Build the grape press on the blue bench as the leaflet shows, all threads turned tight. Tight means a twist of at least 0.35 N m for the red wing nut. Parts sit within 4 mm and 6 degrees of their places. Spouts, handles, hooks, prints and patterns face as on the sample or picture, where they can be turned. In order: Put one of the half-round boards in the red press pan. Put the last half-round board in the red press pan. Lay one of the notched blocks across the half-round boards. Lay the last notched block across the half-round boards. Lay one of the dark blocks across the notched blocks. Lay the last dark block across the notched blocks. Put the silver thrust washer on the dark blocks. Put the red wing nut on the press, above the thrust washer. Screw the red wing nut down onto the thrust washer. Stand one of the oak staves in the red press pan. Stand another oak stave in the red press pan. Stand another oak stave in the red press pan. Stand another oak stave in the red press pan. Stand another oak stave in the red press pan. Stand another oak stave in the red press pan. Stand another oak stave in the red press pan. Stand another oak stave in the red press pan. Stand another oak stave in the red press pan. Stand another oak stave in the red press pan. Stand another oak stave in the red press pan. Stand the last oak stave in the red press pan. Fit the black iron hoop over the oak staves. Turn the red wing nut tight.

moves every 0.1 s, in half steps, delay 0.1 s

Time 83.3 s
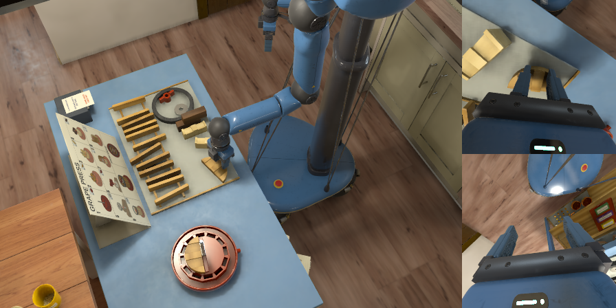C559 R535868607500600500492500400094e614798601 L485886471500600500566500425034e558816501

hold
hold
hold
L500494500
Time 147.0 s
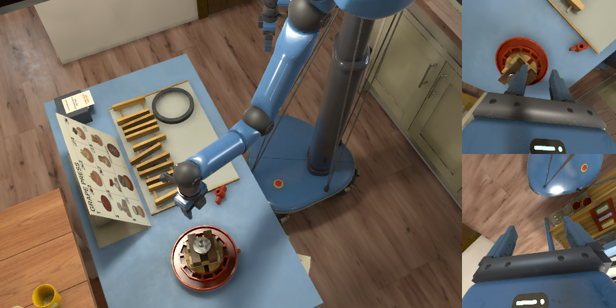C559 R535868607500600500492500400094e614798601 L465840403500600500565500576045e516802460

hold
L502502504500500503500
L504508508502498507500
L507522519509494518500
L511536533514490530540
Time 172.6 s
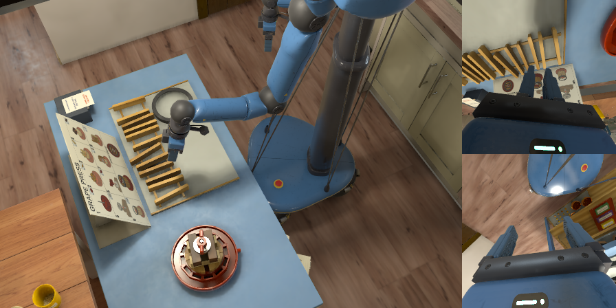C559 R535868607500600500492500400094e614798601 L442848460473596489495487401021e530814491

L451496605469570508500
L451494605467570509500
L452494604464570506500
L452496604459570505500
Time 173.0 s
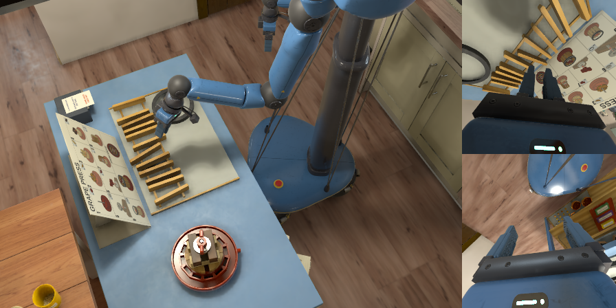C559 R535868607500600500492500400094e614798601 L431847483461591484448464423021e531815497

L452496601458568504500
L455496598455568504500
L456496596453568503500
L457496595449566502500
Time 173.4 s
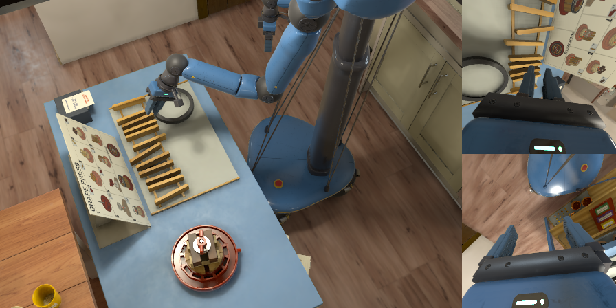C559 R535868607500600500492500400094e614798601 L421846506449583479421445474021e528814502

L458496590445566501500
L459496589440564500500
L461496584439562498500
L464498577439560498500
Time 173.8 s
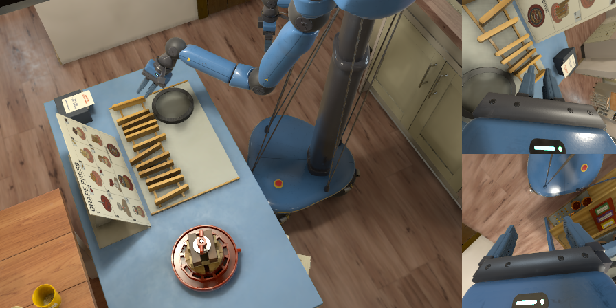C559 R535868607500600500492500400094e614798601 L411846526437573475424448538021e521811510

L469500568440556497500
L475500555443548496500
L480502543450540497500
L486504530460530498500
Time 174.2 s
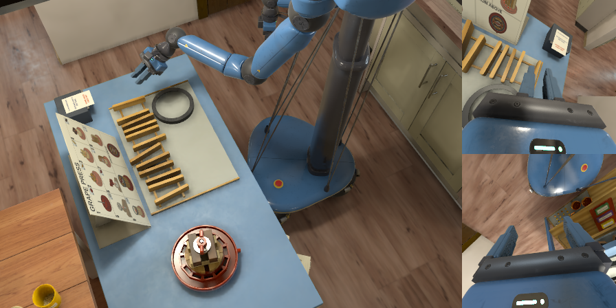C559 R535868607500600500492500400094e614798601 L404846541427563472449479583021e516808517

L492506519471520497500
L495506509486510498500
L499506502
hold
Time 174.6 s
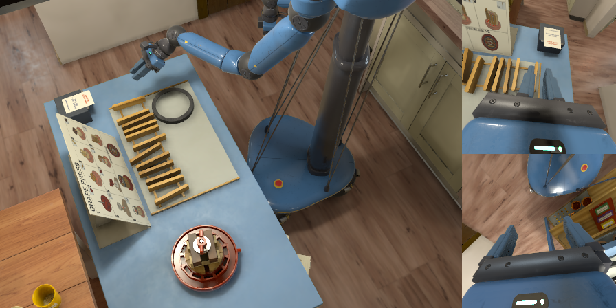C559 R535868607500600500492500400094e614798601 L402847546424557470464500593021e514806521

hold
hold
R500504500 L500504500500500500500
R500514500e500514500 L500514500e501516498
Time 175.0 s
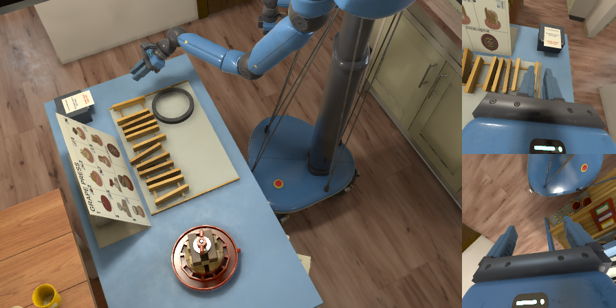C559 R535868607500600500492500400094e614798601 L402847546424557470464500593021e514806521

R500530500e500532500 L500528500e501534498
R500542500e500542500 L500544500e501544498
R500552500e500544500 L500552500e500542500
R500550500e500542500 L500550500e500542500
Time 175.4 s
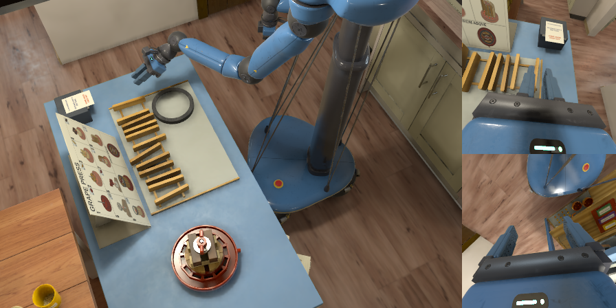C559 R535876607500600500492500400094e614804601 L402855546424557470464500593021e514812521

R500544500e500542500 L500544500e500542500
R500540500e500542500 L500540500e500542500
R500540500e500542500 L500538500e500542500
R500540500e500542500 L500540500e500542500
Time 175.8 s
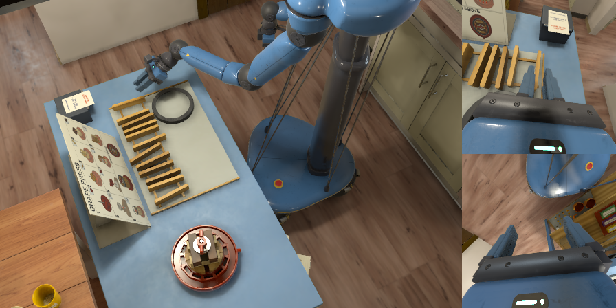C559 R535886607500600500492500400094e614813601 L402865546424557470464500593021e514821521

R500536500e500540500 L500538500e501542498
R500526500e503538500 L500528500e501542498
R501512498 Le501526498
hold
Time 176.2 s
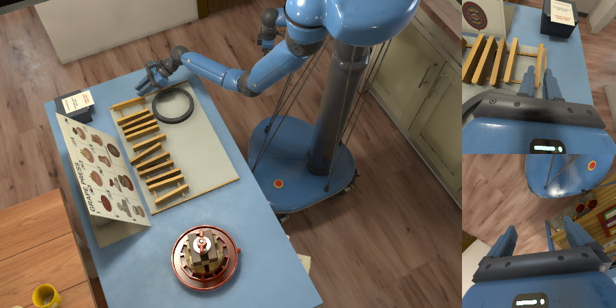C559 R535893607500600500492500400094e614823601 L402873546424557470464500593021e514830521

hold
R502502501
hold
L500502500
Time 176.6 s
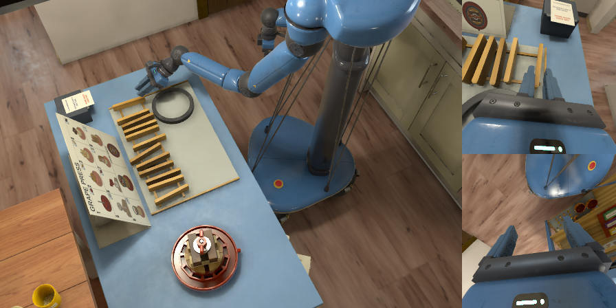C559 R535893607500600500492500400094e614823601 L402872546424557470464500593021e514831521

L500508500
L498516499
L498530499
L498540499
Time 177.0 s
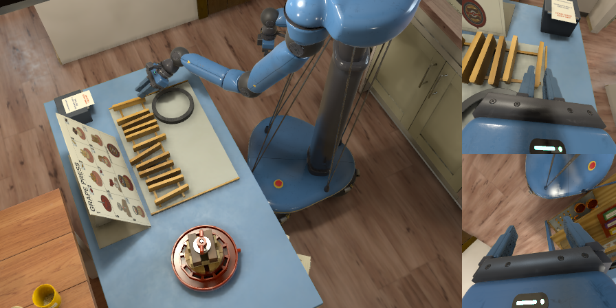C559 R535893607500600500492500400094e614823601 L402875546424557470464500593021e514831521

L500538500
L499532502500500500479
L500522500
L501514498
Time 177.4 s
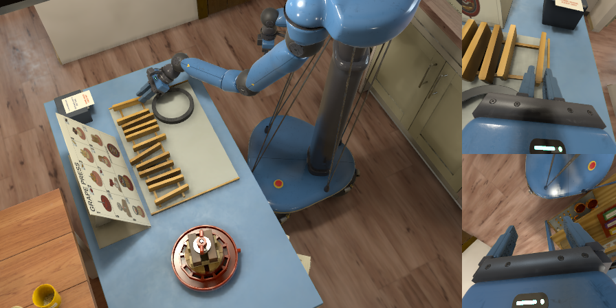C559 R535893607500600500492500400094e614823601 L401883546424557470464500593021e512830522

hold
L500502500
hold
hold
hold
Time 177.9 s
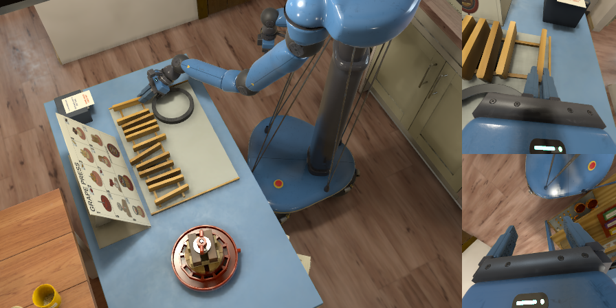C559 R535893607500600500492500400094e614823601 L402884546424557470464500593010e512830522

hold
L500492500
L501482498502498501500
L505462488507492501500
L508442472517484501500
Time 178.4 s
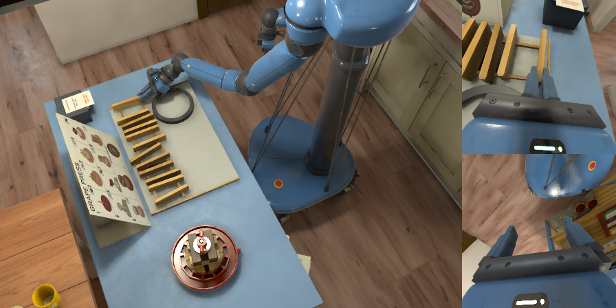C559 R535893607500600500492500400094e614823601 L402881545424557470463499593010e512830522

L514434446535466506500
L522440424549448507500
L525448411555438509500
L524456406555434509500
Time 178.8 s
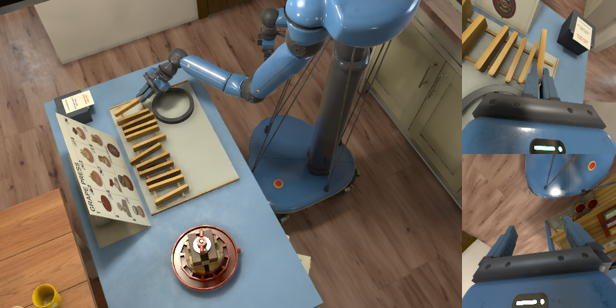C559 R535893607500600500492500400094e614823601 L405868533431564467438472574010e516834516

L527462403552434510500
L527462400549432510500
L529464397545430512500
L529468394542428512500
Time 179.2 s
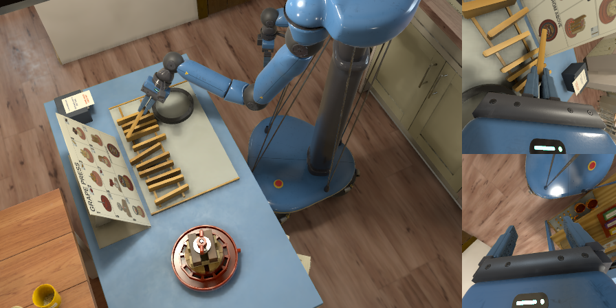C559 R535893607500600500492500400094e614823601 L411859511444574462417447519010e518835509

L529470394538428514500
L529468394537428515500
L529470394534428515500
L529472391530426514500
